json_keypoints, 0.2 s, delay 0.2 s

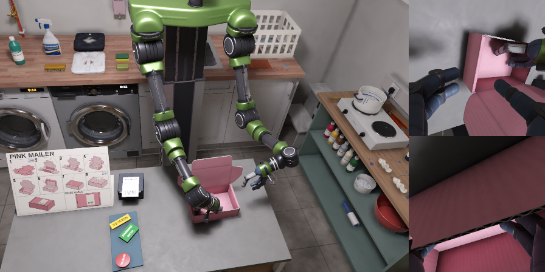R 594 -33 22, -38 10 -92, -38 -92 6, 60, tips 0 -39 145, 12 39 147, -12 38 146. L 598 158 159, 0 -48 -88, 4 -88 48, 45, tips 0 32 145, 12 -31 146, -12 -31 147. Base. Camera 1364 -410 1354, -66 27 -70, 28 95 9
{"right": {"points": [638.5, -44.3, 132.9, 608.7, 4.5, 20.0, 578.4, -69.8, 24.5], "thumb": [0.0, -38.9, 145.3], "index": [11.5, 39.2, 146.7], "middle": [-11.5, 37.9, 146.5]}, "left": {"points": [598.2, 215.8, 263.9, 599.3, 129.7, 174.2, 596.4, 187.1, 142.9], "thumb": [0.0, 31.9, 145.0], "index": [11.5, -30.6, 146.4], "middle": [-11.5, -30.8, 146.8]}, "base": [0.0, 0.0, 0.000]}

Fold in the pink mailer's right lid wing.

{"right": {"points": [635.6, -47.8, 120.1, 605.5, 2.7, 8.0, 575.5, -72.1, 11.4], "thumb": [0.0, -39.9, 145.5], "index": [11.5, 39.1, 147.7], "middle": [-11.5, 37.7, 146.6]}, "left": {"points": [562.4, 274.0, 257.3, 566.9, 168.0, 192.4, 557.8, 215.1, 147.8], "index": [11.5, -30.8, 146.3], "middle": [-11.5, -30.8, 147.2]}, "base": [0.0, -0.1, 0.000]}
